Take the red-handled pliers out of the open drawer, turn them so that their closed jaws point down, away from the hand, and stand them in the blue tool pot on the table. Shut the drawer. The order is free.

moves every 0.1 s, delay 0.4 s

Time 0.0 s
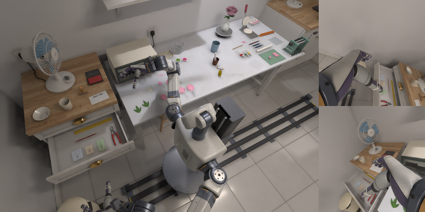C556 R455694423442553439426497567096t515488623i521606624m504606625r487607622l472604602e527732485 L442688272445546570570479569096t515512623i521394624m504394625r487393622l472396602e526731234

hold
R500498500 L500498500
R500493500e500493500 L500493500e500493500
R500486500e500486500 L500486500e500486500
R500480500e500480500 L500479500e500479500
R500475500e500475499 L501475500e500475501
R500473500e500474499 L500474500e499475502
R500477500e500477500 L500477500e499478501
R500477500e500478500 L500478500e499478500
R500477500e500478500 L500477500e500477500
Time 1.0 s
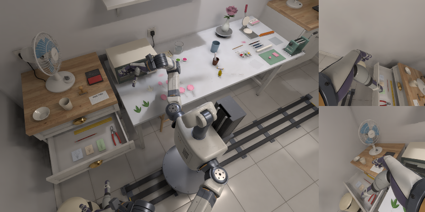C556 R455689424442553439426497567096t515488623i521606624m504606625r487607622l472604602e527728485 L442683272445546570570479568096t515512623i521394624m504394625r487393622l472396602e526727234

R500478500e500478500 L500478500e500478500
R500479500e500479500 L500478500e500478500
R500480500e500479500 L500480500e500479499
R500477500e500478500 L500478500e500477500
R500479500e500479500 L500479500e500479500
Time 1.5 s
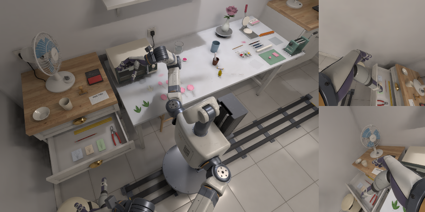C556 R455677424442553438426497567096t515488623i521606624m504606625r487607622l472604602e527716485 L442671272445546570570479569096t515512623i521394624m504394625r487393622l472396602e526715234

R500479500e500479500 L500478500e500479500
R500478500e500478500 L500478500e500478500
R500477500e500478500 L500478500e500478500
R500480500e500480500 L500480500e500480500
R500483500e500483501 L500483500e501482499
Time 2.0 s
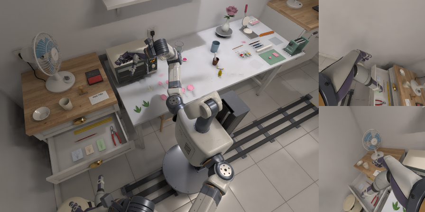C556 R455667424442553439426497567096t515488623i521606624m504606625r487607622l472604602e527705485 L442661272445546570570479569096t515512623i521394624m504394625r487393622l472396602e526704234

R500489500e500488501 L500489500e501487498
hold
hold
hold
hold
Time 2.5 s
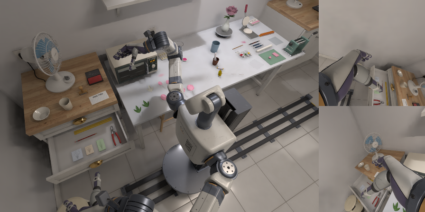C556 R455657424442553439426497567096t515488623i521606624m504606625r487607622l472604602e527695485 L442651272445546570570479568096t515512623i521394624m504394625r487393622l472396602e526694234

hold
hold
R500500500 B502500494
B505500482
B509500467
B513500453
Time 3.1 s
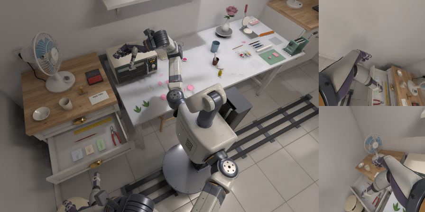C556 R455656424442553438426497567096t515488623i521606624m504606625r487607622l472604602e527694485 L442650272445546570570479569096t515512623i521394624m504394625r487393622l472396602e527693234

B517501442
B520502434
B521503428
B521504425
B521505425
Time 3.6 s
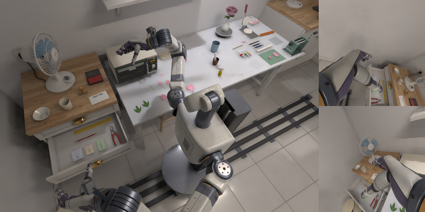C556 R457656430438553443430496572096t515488623i521606624m504606625r487607622l472604602e535694487 L435650279450546573574479564096t515512623i521394624m504394625r487393622l472396602e513693236

B520506428
B518506434
B516506443
B512506454
B508505467
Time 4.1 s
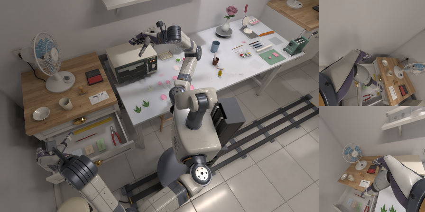C556 R471656452424553462453497588096t515488623i521606624m504606625r487607622l472604602e560694485 L407650313472546585589479540096t515512623i521394624m504394625r487393622l472396602e473693249

B504502481
hold
hold
hold
hold
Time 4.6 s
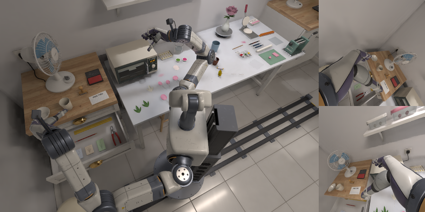C556 R483656462419553477470497595096t515488623i521606624m504606625r487607622l472604602e578694477 L395650338489546588595479523096t515512623i521394624m504394625r487393622l472396602e447693263

hold
hold
hold
hold
hold
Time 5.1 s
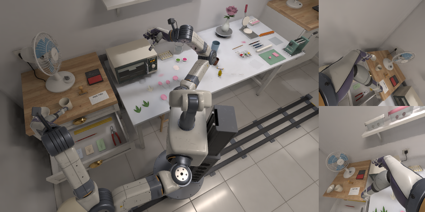C556 R485656463418553478472496596096t515488623i521606624m504606625r487607622l472604602e579694477 L395650340490546588595479521096t515512623i521394624m504394625r487393622l472396602e446693264

Rr500499500
Ri501500500m501500500r500482501l500495503
Ri502500500r501452490l503467506
Ri502500500m502500500r502438461l507440489
Rr502457450l507444460
Rl502472455
Rr501498481
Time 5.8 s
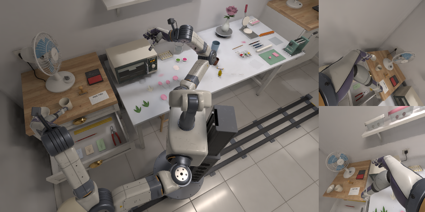C556 R485656463418553478472497596096t515488623i521606624m504606625r487601622l472603603e579694477 L394650341490546588595479521096t515512623i521394624m504394625r487393622l472396602e446693264

Rl501500492
R499501500t500504501i500494501m500495500r500500495l501500496 L500501500
R492510498500497499500t500512501i500485501m500488500 L502512499498501502500
R482522496501492497500t500512501m500488500 L504525497496502505500
R473536493502487495500t500506500i501496500m500490500 L505538496494503508500
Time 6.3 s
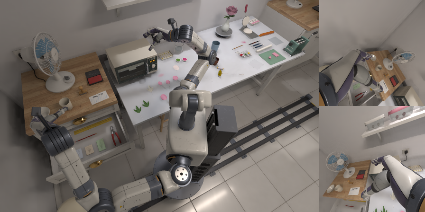C556 R485656463418553478472497596096t515488623i523606624m506606625r490540571l478539564e579694477 L394650341490546588595479521096t515512623i521394624m504394625r487393622l472396602e446693264

R467544489502484493500t500505500i501498500 L506545496493504510500
R466547484502482493500t500508501i500496500l500500499 L508550495491504512500
R467547481503481493500t500503500i500498500 L509552494490505512500
R469547479504480494500 L509552494489505513500
R470547477504480495500 L509553494489506513500e519531473
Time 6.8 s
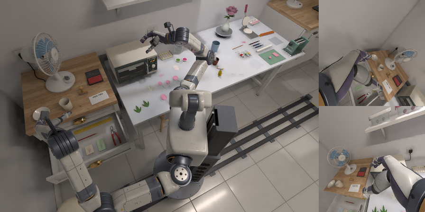C556 R480663461422556472464497593078t515500624i523592625m506593625r490540566l479539560e576698480 L396658340489549587597486520096t515512623i521394624m504394625r487393622l472396602e447699260

R471546476504480496500 L509552495489506513500
R471547474504480496500 L510553494489507513500
R472546473505480496500 L510552494488507513500
R473546472506480497500 L509552493488507513500
R473546472507480498500 L509551494489507513500
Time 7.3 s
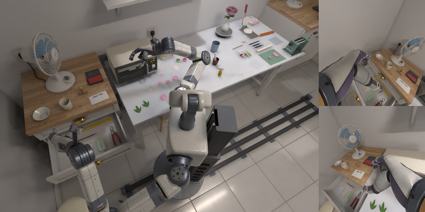C556 R466684452439565454438497579072t515504624i524590626m506591625r490540566l479539559e572704482 L399681337485559579599507514096t515512623i521394624m504394625r487393622l472396602e453717248

R473547470507480498500 L509553494489508513500
R474547469507480499500 L510553494489508512500
R475547469508481499500 L509553493489508512500e531511479
R476547468509481500500 L510552493489509512500
R476546468510482501500 L510552493489509511500
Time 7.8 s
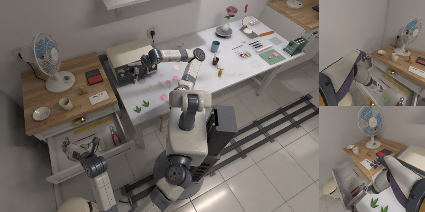C556 R452709437463573443413496550072t515503624i524590626m506591625r490540566l479539559e562703487 L404709333478570567595532498096t515512623i521394624m504394625r487393622l472396602e465730236

R477547467510482501500 L510553493490509510500
R477547467511483501500 L509553493491509510500
R478547466512483501500 L509553493491510510500
R479547466513484502500e447523493 L509553493492510510500
R480548466514484502500e447522489 L509554492492510509500
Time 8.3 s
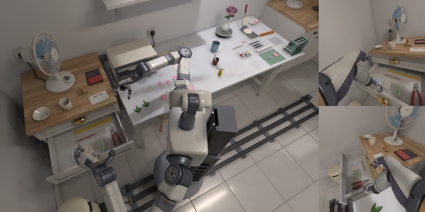C556 R441733422483582445402492518072t515503624i524590626m506591625r490540566l479539559e541706491 L409735330472577557585548477096t515512623i521394624m504394625r487393622l472396602e480736227

R480548467514485502500 L509554493493510509500
R481549467515486502500 L508553493494510508500
R482549468516487502500 L508553493495511507500
R483550469517488502500 L507553492496511507500
R484550471518489501500 L506552493497511507500
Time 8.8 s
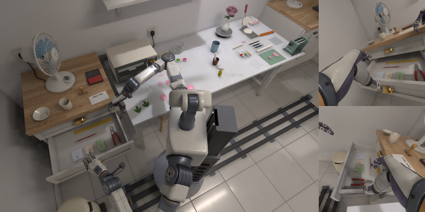C556 R431756406495591460401489487072t515503624i524590626m506591625r490540566l479539559e515717489 L413761326467580550570556456096t515512623i521394624m504394625r487393622l472396602e491740222

R487551475518490501500 L506550494497510506500
R489549480516491501500e468519471 L504546495498509505500
R493543487511494501500e479515478 L503538496499507503500
R496533493506497501500 L501530498500505502500
R498520498 L500517499
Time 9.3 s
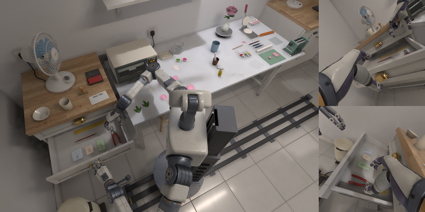C556 R422781391499599485407494463072t515503624i524590626m506591625r490540566l479539559e491730477 L417787323465580550553560440096t515512623i521394624m504394625r487393622l472396602e494742222

hold
R500501500500500500500 L501501500
L500500500
hold
R500505501
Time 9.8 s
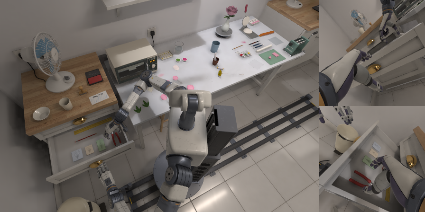C556 R419799386499600502411500454072t515503624i524590626m506591625r490540566l479539559e482737467 L418803321466579552543562434096t515512623i521394624m504394625r487393622l472396602e491745225

R501516501
R502528501
R502534501
R502534502
R501530501
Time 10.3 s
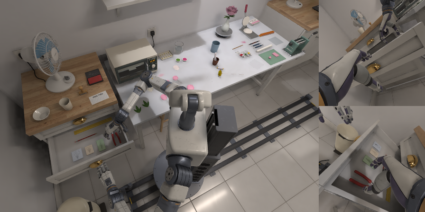C556 R419801386499600502411500454072t515503624i524590626m506591625r490540566l479539559e482738467 L418804321466579552543562434096t515512623i521394624m504394625r487393622l472396602e491745225

R500525500
R500519500
R500515500
R500511500e499503497
R500509500e499502498
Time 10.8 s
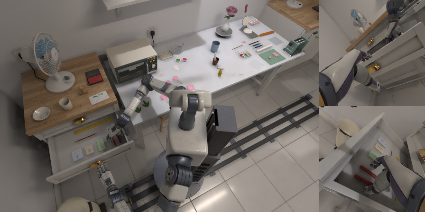C556 R419816387499600502411500454072t515503624i524590626m506591625r490540566l479539559e484745465 L418804321466579552543562434096t515512623i521394624m504394625r487393622l472396602e491745225

R501506500e499501499
Ri500501500
hold
Ri500502500m501501500
Rt500505500i500496500m501495500
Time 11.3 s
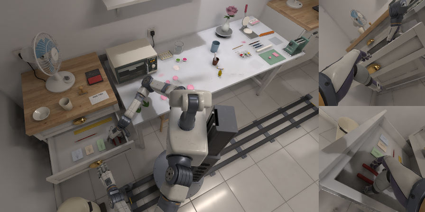C556 R419821386498600502411499454072t515503624i524589626m506590625r490540566l479539559e484747463 L418804321466579552543562434096t515512623i521394624m504394625r487393622l472396602e491745225

R501503501t500506500
R501501501m500495500
R501500501t500506500i500495500m500495500
Rt500506500i500495500m500495500
Rt500505500i500495500m500495500
Rt500505500i500495500m500499500
Rt500504500i500495500
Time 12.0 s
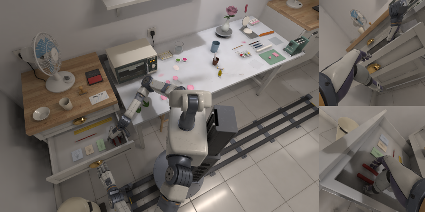C556 R419821386499600502411500454066t515506624i524588625m507586625r490540566l479539559e484747464 L418804321466579552543562434096t515512623i521394624m504394625r487393622l472396602e491746225

Rt500504500i500495500m500501500
Rt500504500i500499500
Ri500498500m500498500
Rt501518497i499490499m499490498r500501498l500500498
Rt503532492i499483498m499484496r500500497l501500497
Rt503537489i498479497m499481495r500500497
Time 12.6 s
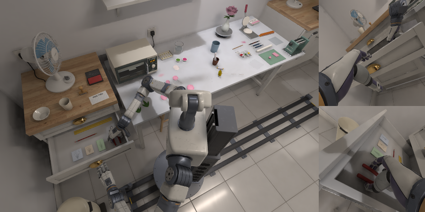C556 R419821387499600502411500454053t515515624i524582625m507583625r490540566l479539559e484747464 L418804321466579552543562434096t515512623i521394624m504394625r487393622l472396602e491745225

Rt504537488i498478496m499481495r500500497l501501497
Rt504537488m500480495r500500497
Rr500500497l500501498
Rr500500497l500500498
hold
Rt503537488r500501497l500501498
R500497500 L500501501
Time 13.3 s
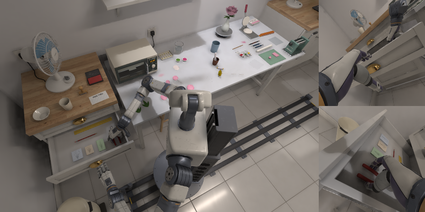C556 R419821387499600502411500454048t515518624i523581625m506580625r490540561l479540555e484747464 L418804321466579552543562434096t515512623i521394624m504394625r487393622l472396602e491745225

R500490500 L501502502
R499480501r500501499l500501499 L501503504
R498472501 L502503504
R497462502 L502504505
R497452502r499501499 L502504504
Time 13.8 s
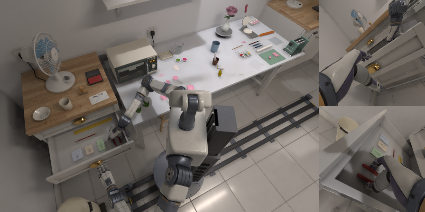C556 R420821387499600502411500454048t515518624i524581625m507580625r490541557l478541552e484747464 L418804321466579552543562434096t515512623i521394624m504394625r487393622l472396602e491746225

R496443503498503500500e497472511 L502504505500501500500
R497439504495508500500e501474512 L502503505
R497441505491513500500e505478513 L502503505
R498445506489516500500e508485512 L502504504
R498450506488517500500e508486511 L502504504
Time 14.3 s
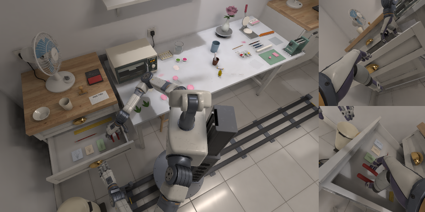C556 R419804387499600502411500455048t515518624i524580625m507580625r490542556l478542551e484741467 L419806324467579552543562434096t515512623i521394624m504394625r487393622l472396602e491748226

R498454506488517501500e508489509 L502503505
R498458506488518501500e507490508 L502503505
R498461506488518500500e505491506 L502503505
R498462506488517500500 L501503504
R498463507488517500500 L501503503
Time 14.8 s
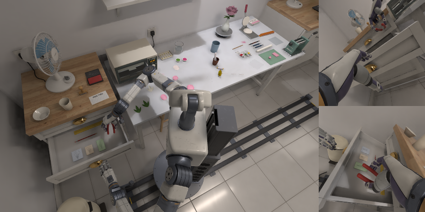C556 R417777389497599486403494477048t515517624i524580625m507580625r489542556l478542551e486731473 L419808326467579552542562434096t515512623i521394624m504394625r487393622l472396602e491749227

R499465507488517501500 L501503503
R499465507488517501500 L502503504
R498464508488517501500 L502503504500501500500
R498463509488517500500 L502503504
R497462510488517500500 L501502503
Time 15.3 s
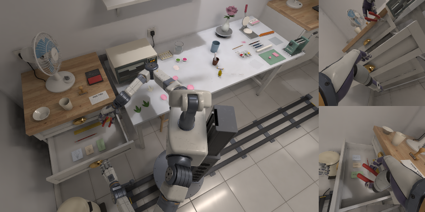C556 R416758392490594467401492508048t515517624i524580625m507580625r489542556l478542551e489727476 L420809328467579552542562434096t515512623i521394624m504394625r487393622l472396602e491752229

R497462510489516500500t505537488m499481494r500501500e498487501 L501503503
R497463510490515500500e498486502 L501503503
R497467509492512500500 L502503504
R497475507495508500500 L502502503
R498487504
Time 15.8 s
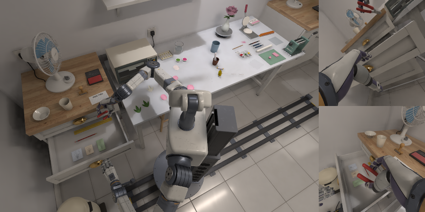C556 R415742395479586454406495535048t514517624i524580625m507580625r489542556l478542551e490723478 L421810330467579552542562433096t515512623i521394624m504394625r487393622l472396602e491753230

hold
hold
L495500509
L491500518
L488500525
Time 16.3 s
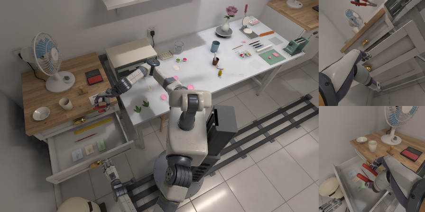C556 R413728399470581449414500551048t515517624i524580625m507580625r490543556l478542551e489719478 L421812331467579552542562433096t515512623i521394624m504394625r487393622l472396602e491755231

L488500526499500500500
L485500532
L481500541i500497499
L477500548i500496499
L476500550
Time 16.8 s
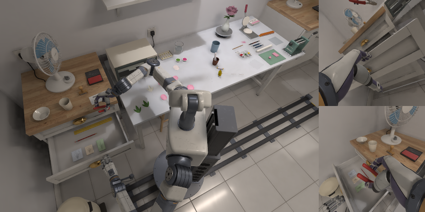C556 R413728399470581449414500551048t515517624i524580625m507580625r490543556l478542551e489719478 L418812338467579552542562433096t515512623i521396625m504394625r487393622l472396602e488757234

L476500551i501495498
L476500551i501495498
L476500551i501494498
R500499501 L476500552
L476500552i501493498
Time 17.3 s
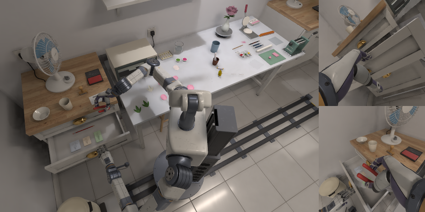C556 R413728399470581449414500551048t515517624i524580625m507580625r490543556l478542551e489719478 L408812357468579552542561433096t515512623i521397625m504394625r487393622l472396602e477763249

L476499551
L478499547
L480498543
L484499534i501494498
L488499527
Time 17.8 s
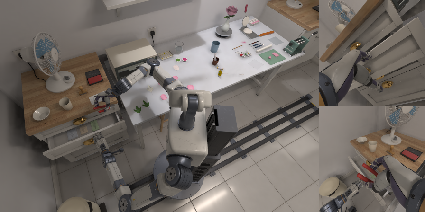C556 R413728399470581449414500551048t515517624i524580625m507580625r490543556l478542551e489719478 L396812381468579552542561433096t515512623i521395624m504394625r487393622l472396602e464765272

L491500519
L493500515
L493499514
L493499514
L494500514
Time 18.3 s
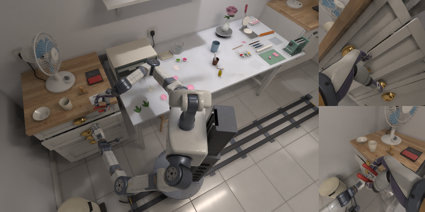C556 R413728399470581449414500551048t515517624i524580625m507580625r490543556l478542551e489719478 L388812398468579552542561433096t515512623i521393624m504394625r487393622l472396602e457761293

L494500512i500498499
L496501509i499497499
Rt503537488 L497503508i499495498
Li499492497
hold
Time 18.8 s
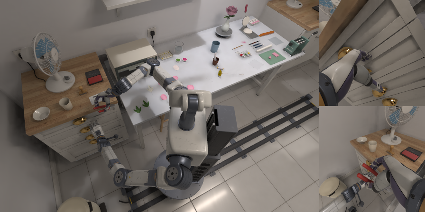C556 R413728399470581449414500551048t515517624i524580625m507580625r490543556l478542551e489719478 L385811404467579552541562433096t515512623i522393624m504394625r487393622l472396602e455758302

Li499490497m500497500
L501503499i498490497m500496500
L507500487499500499500i498490496m500496499
L514491472i499490495
L521482456500499500500i500497499m501500500
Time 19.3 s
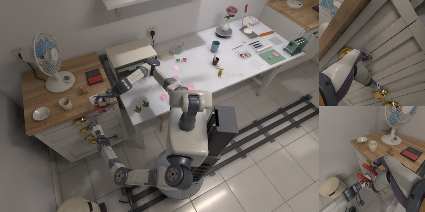C556 R413728398470581449414500551048t515517624i524580625m507580625r490543556l478542551e489719478 L384810405466577554540564434096t515512623i522399625m504396626r487393622l472396602e455758304

L524473450499498500500i501501500m500501500
L524469452499497499500i501503501
L522463457499496499500m500501500
L522460460499495499500
L521456461499494499500e517495456
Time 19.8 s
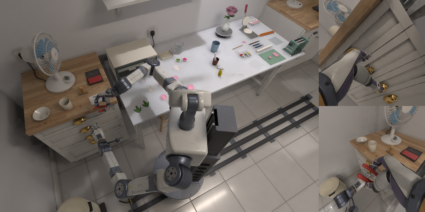C556 R413728399470581449414500551048t515517624i524580625m507580625r490543556l478542551e489719478 L390806394466577554541563434096t515512623i520391623m504392625r487393622l472396602e458762289

L520455463499494498500e513490460
L519453465499494498500
L519453466498494498500
L519452467498494499500
L519451467499494499500
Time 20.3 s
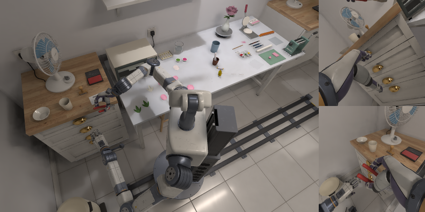C556 R413728399470581449414500551048t515517624i524580625m507580625r490543556l478542551e489718478 L401787373463579549547562437096t515512623i521394624m504393625r487393622l472396602e468764263

L519452467499495499500
L518452466499495499500
L518453466499495499500
L518457467499495499500
L516463471499497499500e507468475
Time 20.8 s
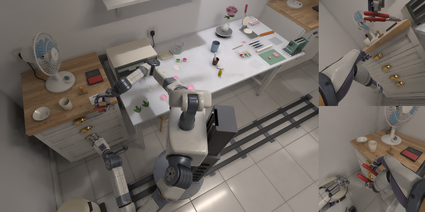C556 R413728399470581449414500551048t515517624i524580625m507580625r490543556l478542551e489718478 L410764357460581544555559441096t515512623i521394624m504393625r487393622l472396602e473757247

L513471476499498499500
L508481484
hold
hold
L500500500
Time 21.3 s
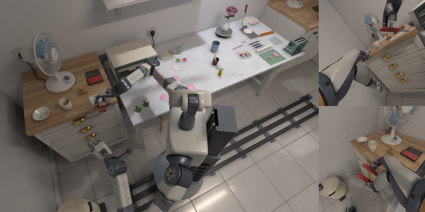C556 R413728399470581449414500551048t515517624i524580625m507580625r490543556l478542551e489719478 L419744341458582539560558444096t515512623i521394624m504393625r487393622l472396602e476744233

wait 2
B497498496
B493495488
B487492479
R502499502 B481489470
B476484461
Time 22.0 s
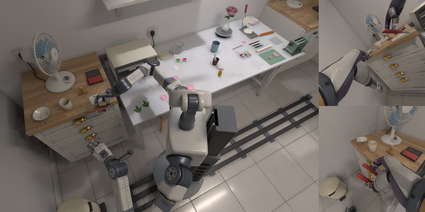C556 R413728399470581449414500551048t515517624i524580625m507580625r490543556l478542551e489718478 L420740338458582539560557444096t515512623i521394624m504393625r487393622l472396602e478739229

B471480453
B467476446
B463470439
B461465434
B458460428
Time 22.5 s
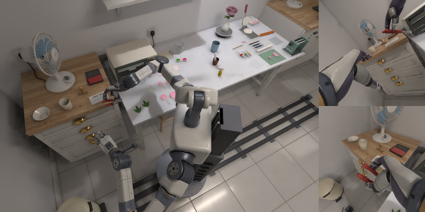C556 R423728411467581451418500557048t515517624i524580625m507580625r490543556l478542551e509719487 L426740350461582542556557440096t515512623i521394624m504393625r487393622l472396602e476739240

B457455424
B457450421
B458445418
B461441416
Rt505538487m499481494 B465439416
